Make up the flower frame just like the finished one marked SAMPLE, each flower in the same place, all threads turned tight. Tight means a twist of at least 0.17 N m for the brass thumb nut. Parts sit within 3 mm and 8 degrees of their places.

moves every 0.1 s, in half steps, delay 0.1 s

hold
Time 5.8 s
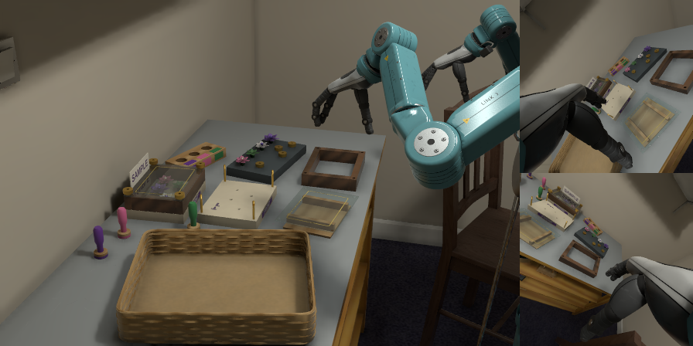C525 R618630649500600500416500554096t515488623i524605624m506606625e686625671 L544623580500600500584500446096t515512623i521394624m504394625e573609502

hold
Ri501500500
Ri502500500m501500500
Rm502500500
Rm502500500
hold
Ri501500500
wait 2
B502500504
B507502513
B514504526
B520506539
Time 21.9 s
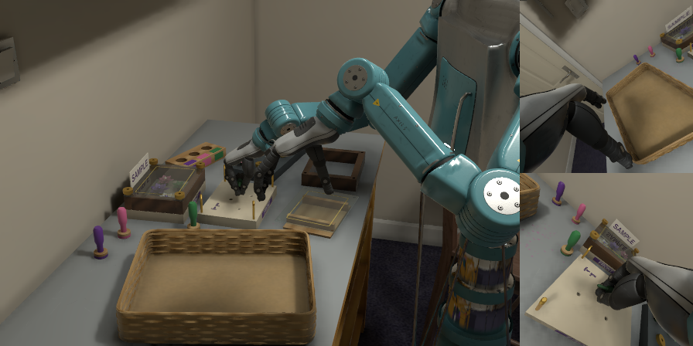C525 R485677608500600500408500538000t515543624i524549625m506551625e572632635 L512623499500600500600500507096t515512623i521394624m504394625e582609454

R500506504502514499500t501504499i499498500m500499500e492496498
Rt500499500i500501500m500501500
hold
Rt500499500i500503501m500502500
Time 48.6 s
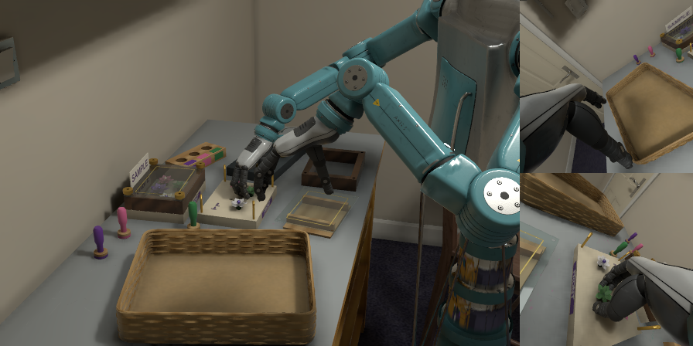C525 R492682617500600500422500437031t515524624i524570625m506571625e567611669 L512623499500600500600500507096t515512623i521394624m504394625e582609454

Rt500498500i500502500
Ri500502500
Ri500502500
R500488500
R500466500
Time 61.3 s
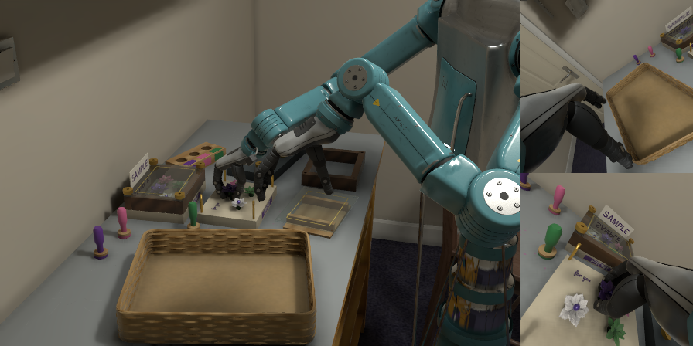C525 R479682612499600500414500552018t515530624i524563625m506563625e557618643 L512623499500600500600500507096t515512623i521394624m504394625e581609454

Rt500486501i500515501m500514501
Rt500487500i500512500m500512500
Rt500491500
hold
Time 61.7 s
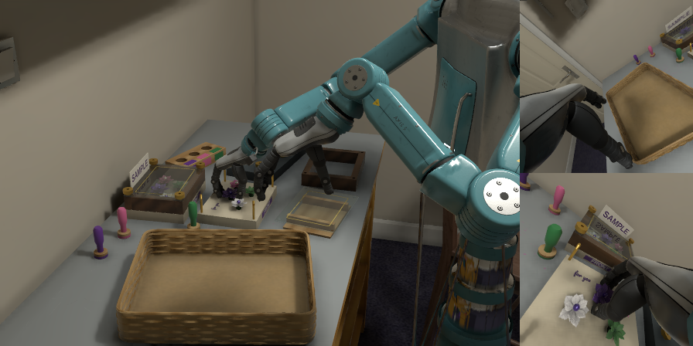C525 R479682612499600500414500552045t515517625i524577626m506577625e557618643 L512623499500600500600500507096t515512623i521394624m504394625e581609454

Rt500499500
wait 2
R500498500
R500480500
R500460500502500499500t500504500i500497500m500497500
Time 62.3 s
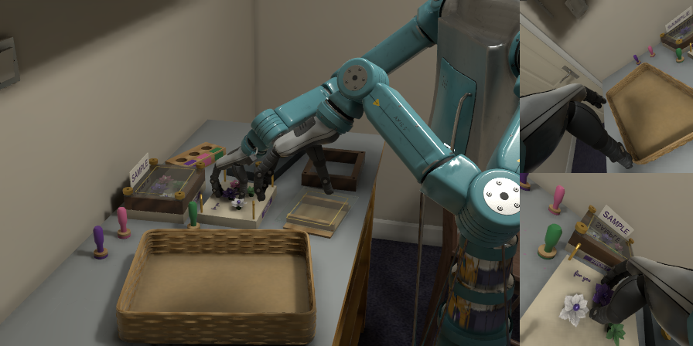C525 R479682612499600500414500552048t515515625i524578626m506579625e557618643 L512623499500600500600500507096t515512623i521394624m504394625e581609454

R498442501t500503500i500498500m500499500
R500432500t500507499i500496499m500497499
R499420498t500500499i500499500m501500500
R500416500t500503500i500497500m500498500
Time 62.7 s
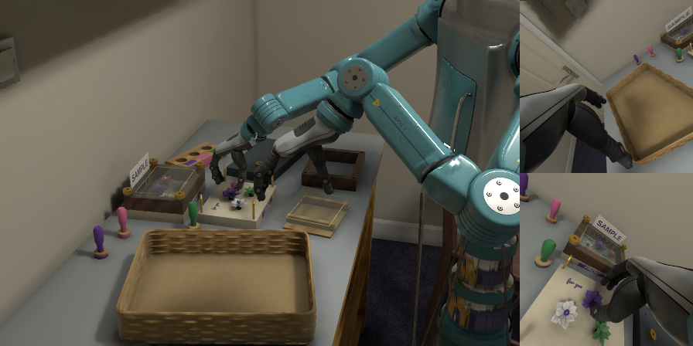C525 R479671612499600500414499552043t515519624i524576625m506577625e556616647 L512623499500600500600500507096t515512623i521394624m504394625e581609454

R500430500t500499500i500499500e485472514
R500452500t500502500m500499500
R500476500t500499500i500501500m500499500
R500492500
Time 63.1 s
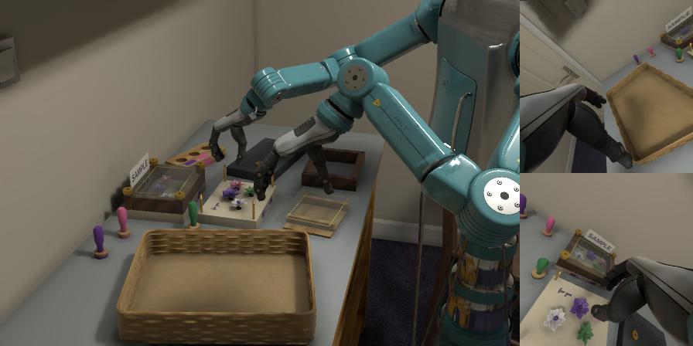C525 R479656612499600500414499552039t515520624i524573625m506575625e554611650 L512623499500600500600500507096t515512623i521394624m504394625e582609454

hold
hold
B499503497
B498511490
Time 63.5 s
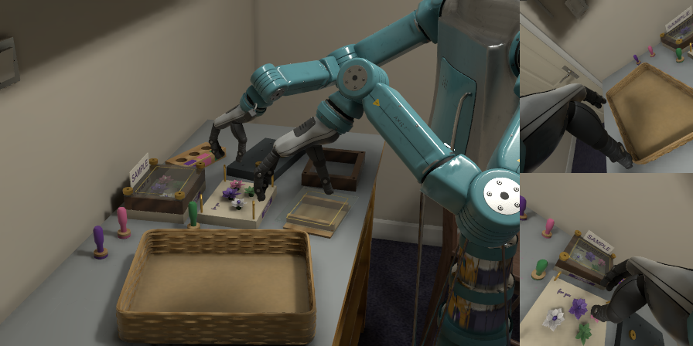C525 R479655612500600500415500552040t515519624i524574625m506574625e554610650 L512623499500600500600500507096t515512623i521394624m504394625e582609454

B498522479
B497534468
B496544459
B496552452
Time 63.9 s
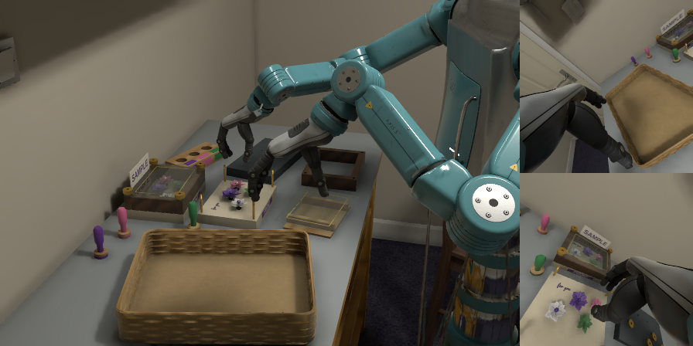C525 R484655612500600500419500558040t515519624i524574625m506574625e560610645 L509623497500600500600500499096t515512623i521394624m504394625e576609448

B496558446
B495562441
B495564440
B496563441
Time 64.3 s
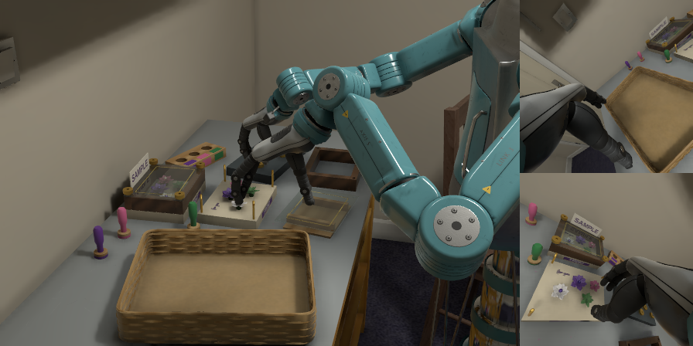C525 R499655609500600500431500573040t515519624i524574625m506574625e582610625 L502623491500600500598500480096t515512623i521394624m504394625e556609429

B496560443
B496555447
B496548454
B496540463
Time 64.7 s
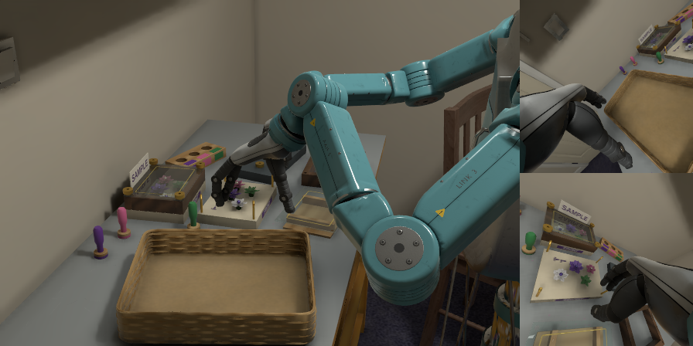C525 R510655605500600500443500582040t515519624i524574625m506574625e592610611 L494623488500600500594500466096t515512623i521394624m504394625e541609420

B497530472
B498518482
B499507493
hold
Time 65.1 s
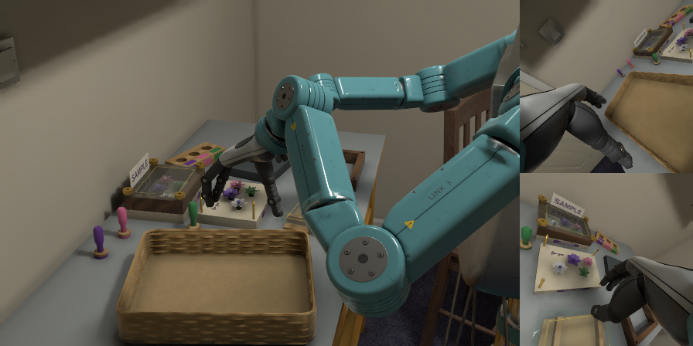C525 R515655602500600501449499586040t515519624i524574625m506574625e599610600 L491624487500600500591500459096t515512623i521394624m504394625e530609415

hold
hold
hold
hold
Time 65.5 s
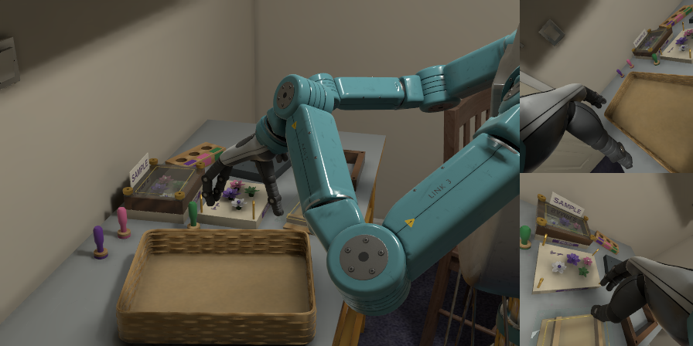C525 R515655603500600500449500586040t515519624i524574625m506574625e599610600 L491623487500600500591500459096t515512623i521394624m504394625e530609415

hold
R517506519500492500500
R536514538500486500500
R555522558500478500500
R566524571500472500500
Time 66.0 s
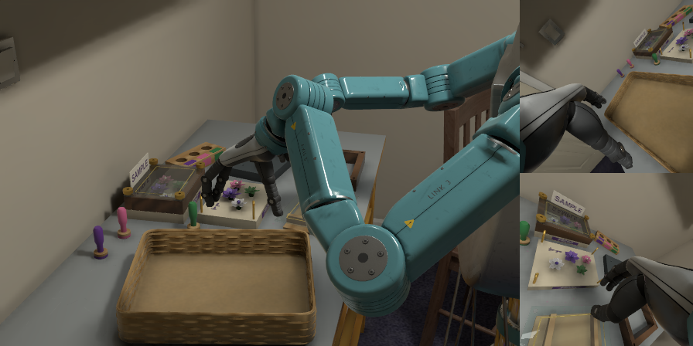C525 R520657608500600501443500582040t515519624i524574625m506574625e608611606 L491623487500600500591500459096t515512623i521394624m504394625e530609414

R571526579500470500500
R572526580497470501500
R573528578497470501500e589464541
R572526580500470500500e581458536
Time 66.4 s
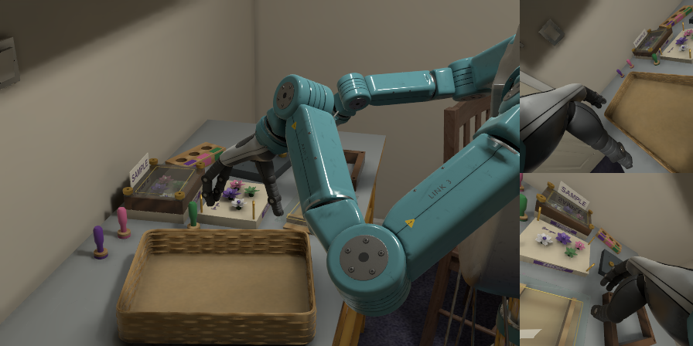C525 R535663624500600500426500568040t515519624i524574625m506574625e628606616 L491623487500600500591500459096t515512623i521394624m504394625e530609414

R572528580500470500500
R573530578498470499500
R572528577498468499500
R572526577500468500500
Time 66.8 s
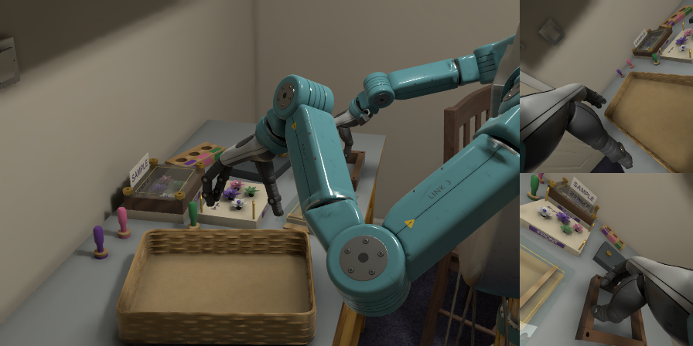C525 R548668639500600500415500552040t515519624i524574625m506574625e639599620 L491623487500600500591500459096t515512623i521394624m504394625e530609414

R566524574500470500500
R562524569500472500500
R547526551499480502500
R528528532501490503500
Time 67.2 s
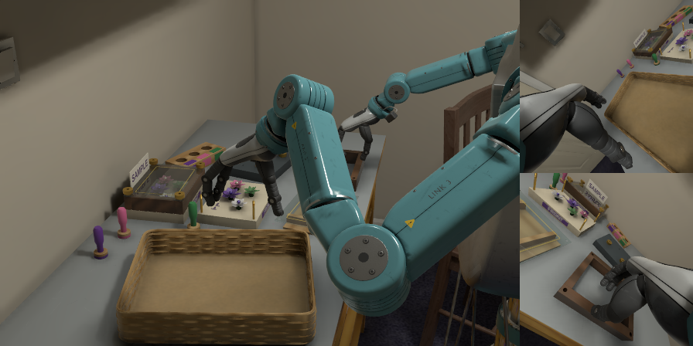C525 R563674654501600500405501532040t515519624i524574625m506574625e645594622 L491623487500600500591500459096t515512623i521394624m504394625e530609414

R511520513500496500500
R503508504
hold
hold
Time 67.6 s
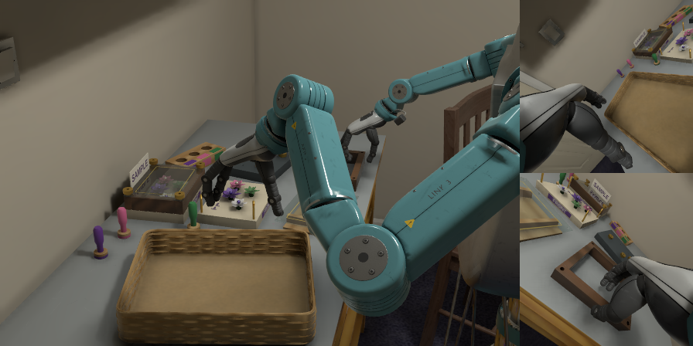C525 R567678659500600500404500528040t515519624i524574625m506574625e644597621 L491623487500600500591500459096t515512623i521394624m504394625e530609414

hold
R500504500500498500500
R500508500
R498512499
R499512502
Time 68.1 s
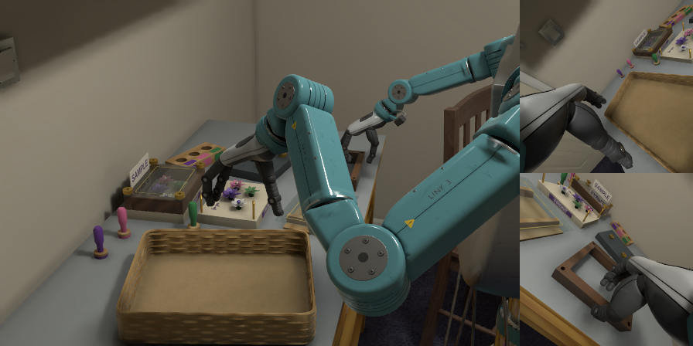C525 R567678659500600500404500527040t515519624i524574625m506574625e644597621 L491623487500600500591500459096t515512623i521394624m504394625e530609414

R499512502
R500512500500498500500
R500512500
R500510500
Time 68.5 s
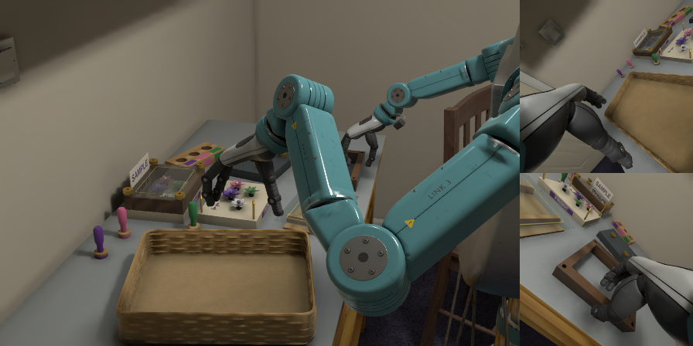C525 R566681659500600500403500526040t515519624i524574625m506574625e643599620 L491623487500600500591500459096t515512623i521394624m504394625e530609414

R500510500
R500512500
R500512500
R500512500
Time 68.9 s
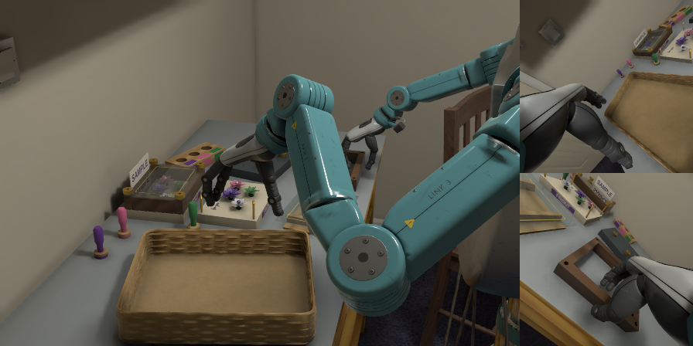C525 R566683659500600500403500526040t515519624i524574625m506574625e642601619 L491623487500600500591500459096t515512623i521394624m504394625e530609414

R500512500
R500510500
R500506500
hold
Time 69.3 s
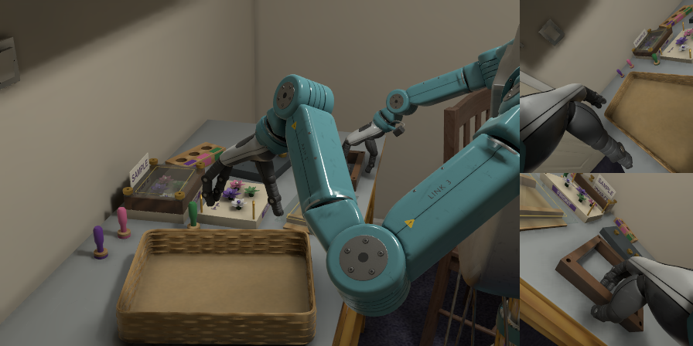C525 R566686659500600500403500526040t515519624i524574625m506574625e640603618 L491623487500600500591500459096t515512623i521394624m504394625e530609414

hold
Rt500504500i500495500m500496500
hold
Rt500504500i500495500m500496500
Rt500504500i500495500m500496500
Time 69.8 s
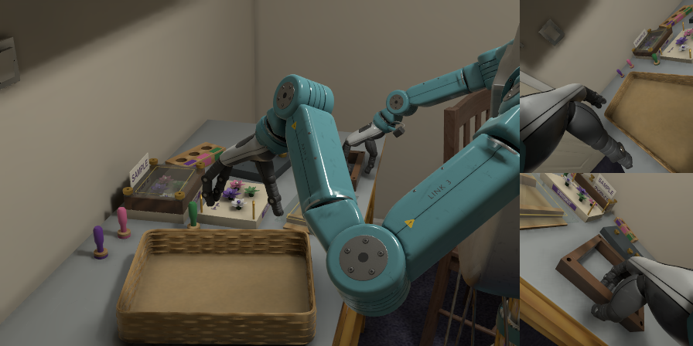C525 R566686659500600500403500526034t515522624i524571625m506572625e640603618 L491623487500600500591500459096t515512623i521394624m504394625e530609414

Ri500495500m500496500
Rt500503500i500495500m500496500
Rt500503500i500495500m500496500
Rt500504500i500495500m500496500
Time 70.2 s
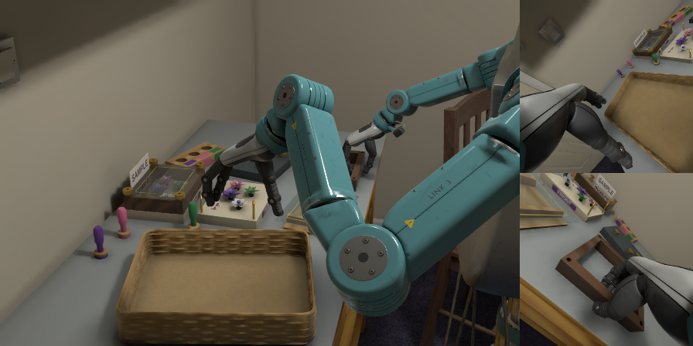C525 R566686659500600500403500526026t515525624i524565625m506567625e640603618 L491623487500600500591500459096t515512623i521394624m504394625e530609414

Rt500504500i500494500m500496500
Rt500504500i500500499m500496500
Rt500504500i500501499m500496500
Rt500504500m500496500
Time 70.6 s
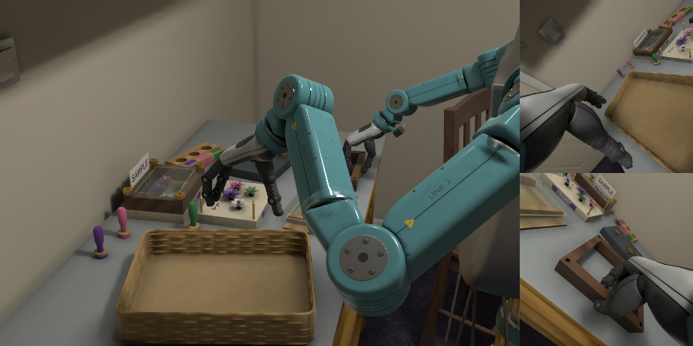C525 R566686659500600500403500526017t516530624i524562625m506562625e640603618 L491623487500600500591500459096t515512623i521394624m504394625e530609414

Rt500503499i499498500m500499499
Rt501517494i498491497m500492496
R500502500t503530487i497484495m499486493
Rt504535483i497482493m499483491
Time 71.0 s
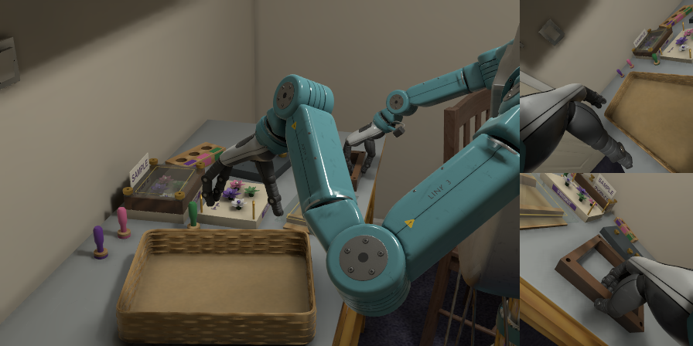C525 R566686659500600500403500526013t516533624i523561625m507561625e640603618 L491623487500600500591500459096t515512623i521394624m504394625e530609414

hold
Rm499483492
Ri498482493
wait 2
R498476499
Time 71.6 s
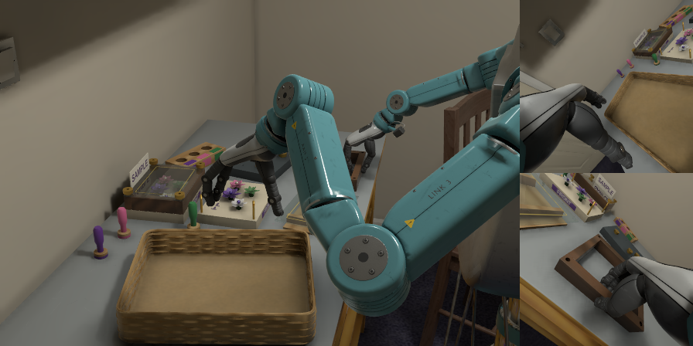C525 R566686659500600500403500526012t516533624i525560625m508560625e640603618 L491623487500600500591500459096t515512623i521394624m504394625e530609414

R498450499
R500432500
R501426498m497481489
R497422498502500501500
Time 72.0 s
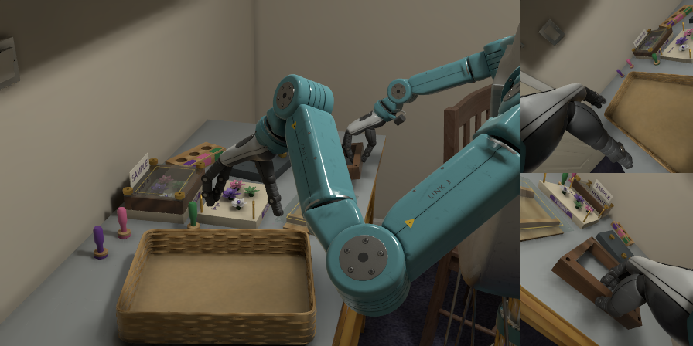C525 R566676659500600500403501526011t516535623i526561625m509562626e644597621 L491623487500600500591500459096t515512623i521394624m504394625e530609414

R487424490
R460440469501500503500e500472509
R431454447500500504500t505531485m494479488
R415464434501500507500
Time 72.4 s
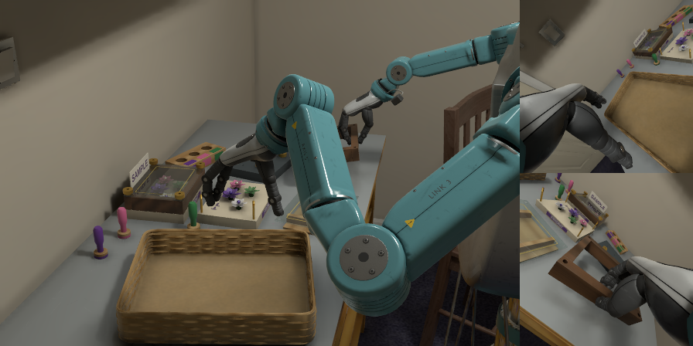C525 R561662655500600501403499526011t515535623i526560625m511562626e647589623 L491623487500600500591500459096t515512623i521394624m504394625e530609414

R414468433501500507500
R413478430501500507500
R411488429501500507500t507531485
R409496429502500508500
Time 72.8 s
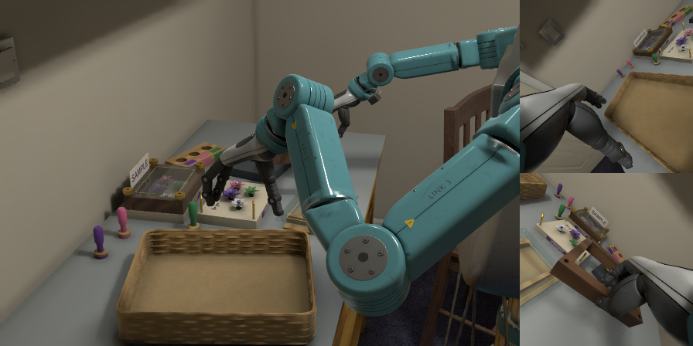C525 R542657640496600501404496526011t515535623i526560625m509562626e639593623 L491623487500600500591500459096t515512623i521394624m504394625e530609414

R410498431502500508500
R411498430
R411498429502500505500
R411498430502500508500e423522466
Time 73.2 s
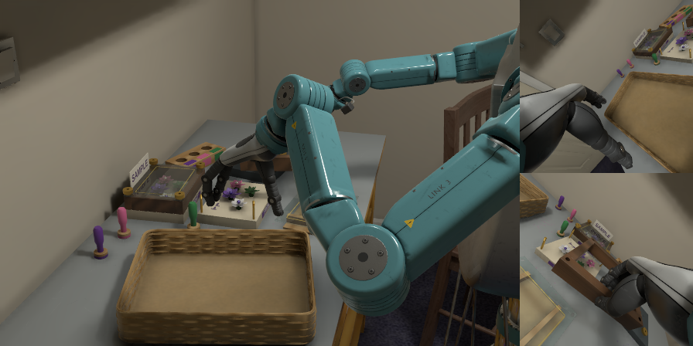C525 R523656625492600502404492526012t517535623i526561626m508562626e624600618 L491623487500600500591500459096t515512623i521394624m504394625e530609414

R413500430502500508500e423518461
R415504431502500508500e422518456
R423516436
R453530462i494481491
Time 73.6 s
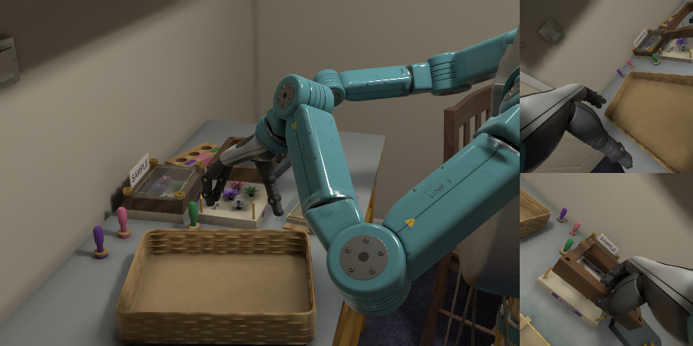C525 R504657611488599503404487526012t517535623i526561626m508561626e607604610 L491624487500600500591500459096t515512623i521394624m504394625e530609414

R483538486501500503500
R500530500
hold
hold
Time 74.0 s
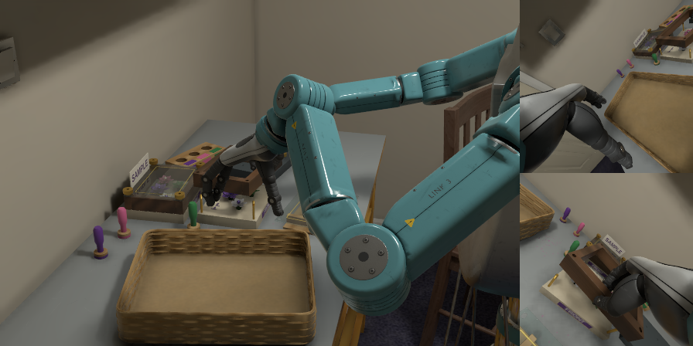C525 R500664608487599503404487526011t520534623i522562625m508559625e601608604 L491623487500600500591500459096t515512623i521394624m504394625e530609414

hold
R502500501501496503500
R502502501503490504500t499531485i499479491m498484491
R502504501503486502500
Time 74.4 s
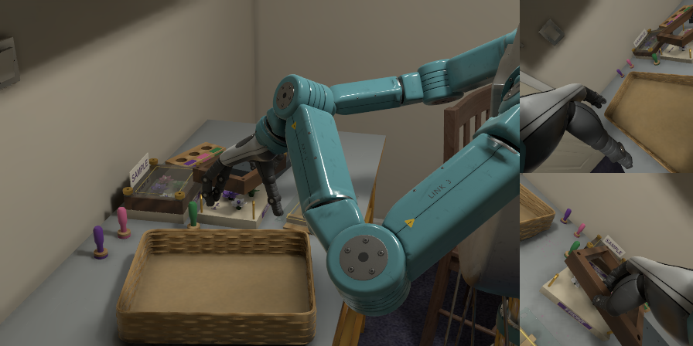C525 R500664607486599503404486524011t521534623i522562625m508558624e601608604 L491623487500600500591500459096t515512623i521394624m504394625e530609414

R502504501502486501500
R502504501502486501500t498532485i496481492m495483490
R501502503501486503500
R499502502501488503500
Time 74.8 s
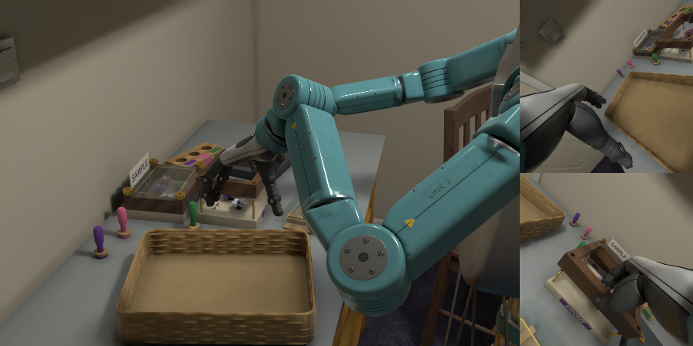C525 R500665608485599503402485514011t520534623i525561625m511559625e602607605 L491623487500600500591500459096t515512623i521394624m504394625e530609414

R500502500501490503500
R500500500
hold
hold
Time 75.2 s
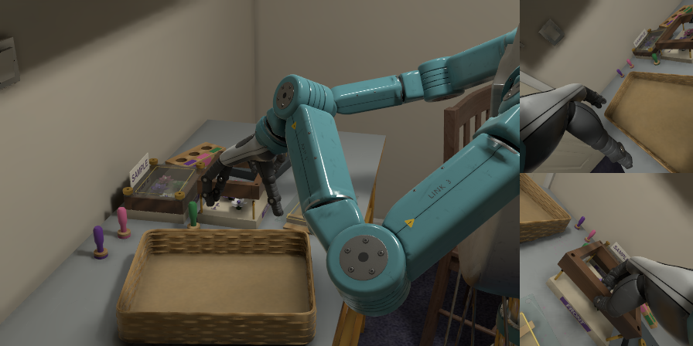C525 R500666608484599503402484508011t519534623i524561625m510559625e602606605 L491623487500600500591500459096t515512623i521394624m504394625e530609414

hold
R501498498503502499500t499532485m495481489
R501498498504506497500
R499498497504508497500
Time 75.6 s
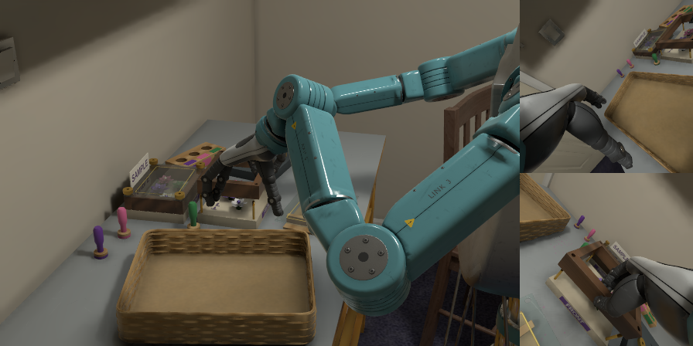C525 R500666608485599504402485509011t518534623i524561625m507559625e602606606 L491623487500600500591500459096t515512623i521394624m504394625e530609414

R498498499504508500500m499482489
hold
R500498500502502501500
hold
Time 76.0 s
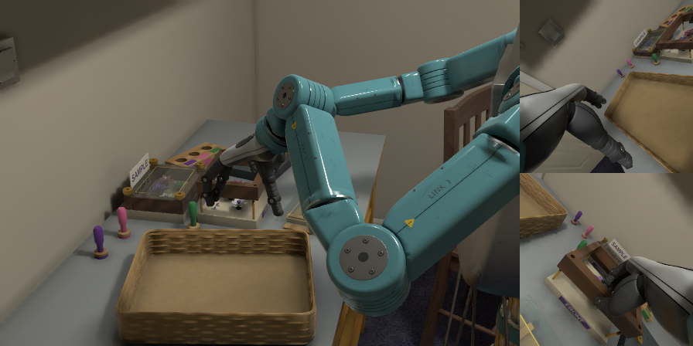C525 R500666608486599507402485513012t517534623i524561625m507560625e601607605 L491623487500600500591500459096t515512623i521394624m504394625e530609414

hold
R500498500499504502500t501531486
R500498500498506503500
R501498498498506503500
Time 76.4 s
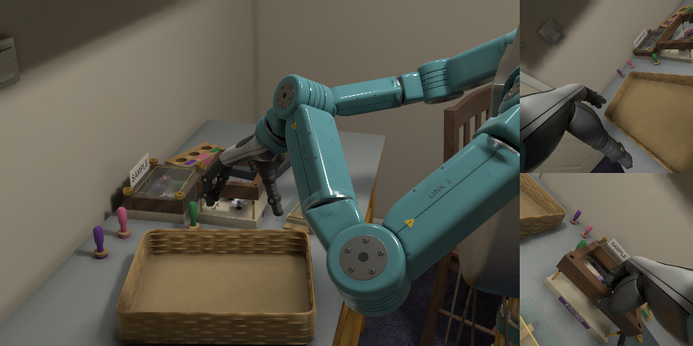C525 R500665608486599506402485515012t517534623i524561625m507560625e601607605 L491623487500600500591500459096t515512623i521394624m504394625e530609414

R501498498500506504500
hold
hold
hold
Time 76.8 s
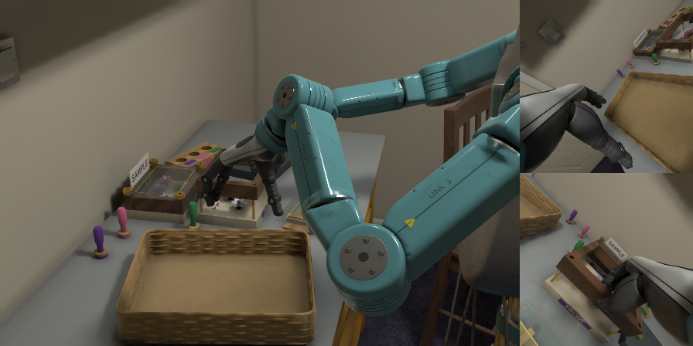C525 R500665608485599507403484518012t517534623i524561625m507560625e602608604 L491623487500600500591500459096t515512623i521394624m504394625e530609414

R500498500500500500500
R500500500500502500500
R500500500500504500500
R500504500
R500508500
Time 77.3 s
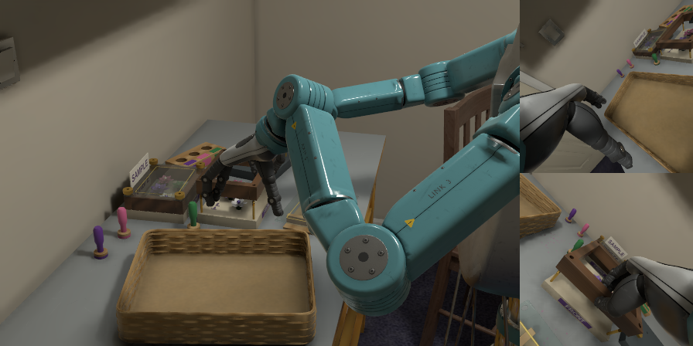C525 R500666608485599507403484520012t517534623i524561625m507560625e602609604 L491623487500600500591500459096t515512623i521394624m504394625e530609414

R501510498
R501510498
R500510500t500531486
R500510500
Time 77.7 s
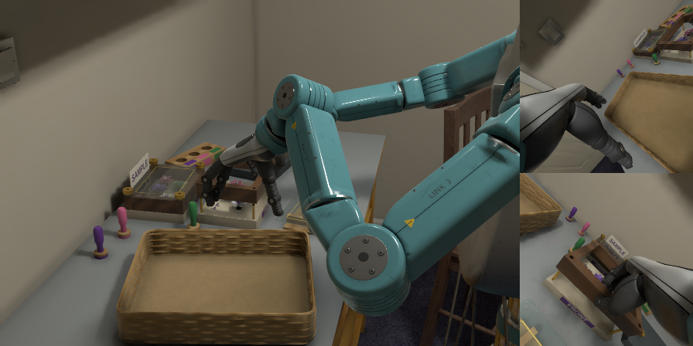C525 R500668608485599507403484520012t517534623i524561625m507560625e602609603 L491623487500600500591500459096t515512623i521394624m504394625e530609414

R500510500
R500510500
R500510500
R500510500
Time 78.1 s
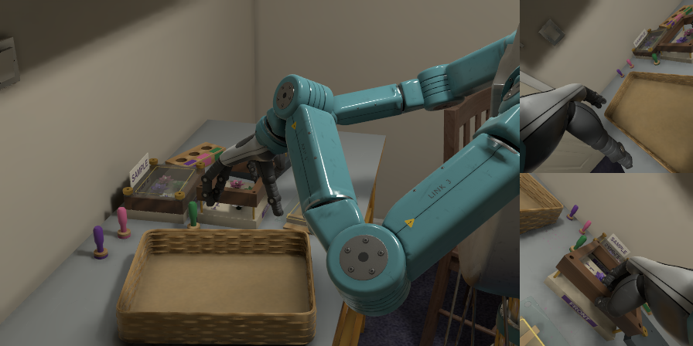C525 R500671608485599507403484520012t516534623i524561625m507560625e601610602 L491623487500600500591500459096t515512623i521394624m504394625e530609414

R500510500
R501510498
R501510498
R500510500
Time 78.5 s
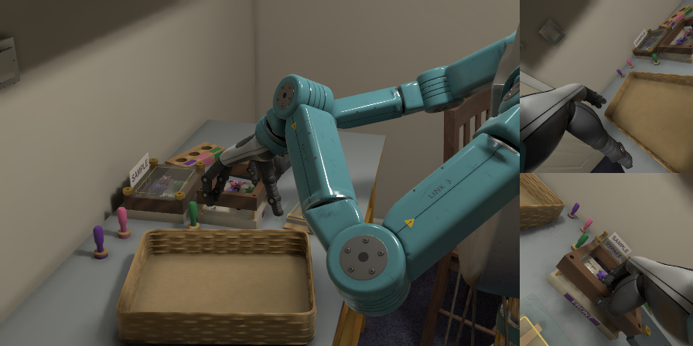C525 R500673607485599507403484520012t516534623i524561625m507560625e601611601 L491623487500600500591500459096t515512623i521394624m504394625e530609414

R500508500
R500508500
R500510500
R500510500
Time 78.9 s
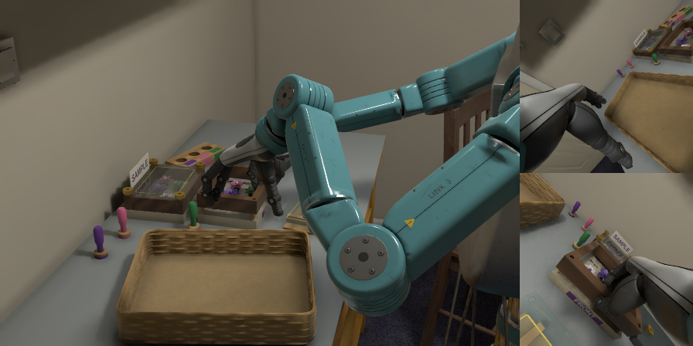C525 R500676607485599507403484520012t516534623i524561625m507560625e600612600 L491623487500600500591500459096t515512623i521394624m504394625e530609414

R500510500
R500510500
R500510500
R500510500
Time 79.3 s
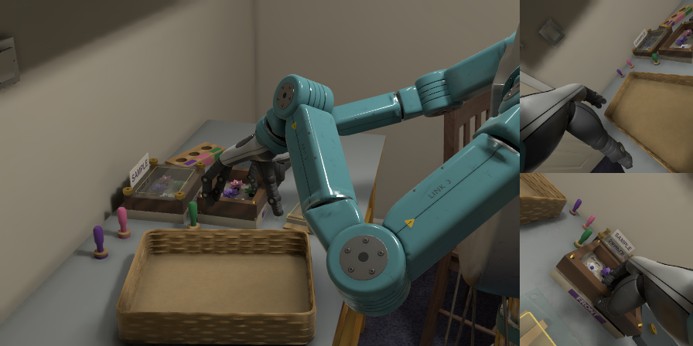C525 R500678608485599507403484520012t516534623i524561625m507560625e600613599 L491623487500600500591500459096t515512623i521394624m504394625e530609414

R500510500
R502508501
R500504500
hold
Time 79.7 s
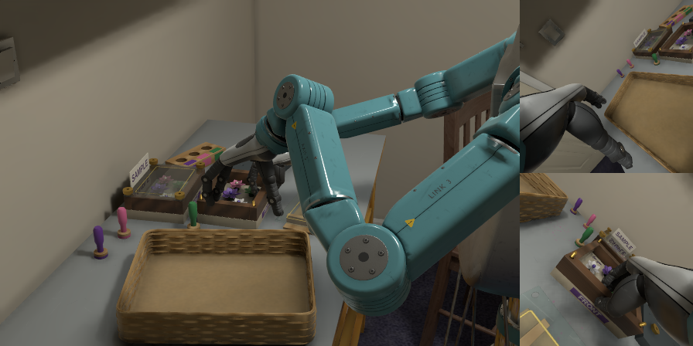C525 R500680608485599507403484520012t516534623i524561625m507560625e599613598 L491623487500600500591500459096t515512623i521394624m504394625e530609414

hold
R507504499
R513504501
R520504502t499530487m498481489
R522504501
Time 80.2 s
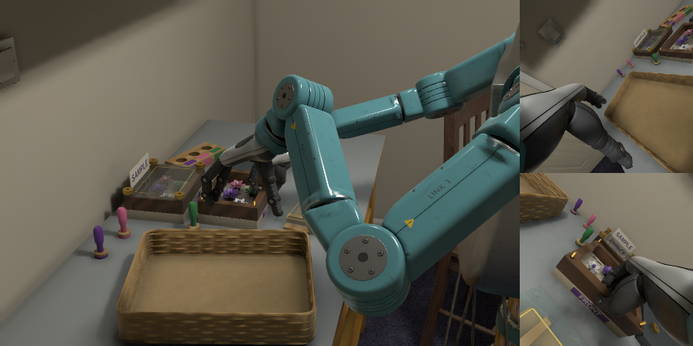C525 R501680607485599506403484520012t516534623i524561625m507560625e600613599 L491624487500600500591500459096t515512623i521394624m504394625e530609414

R522504501
R520504502m495479488
R514504503
R510504503
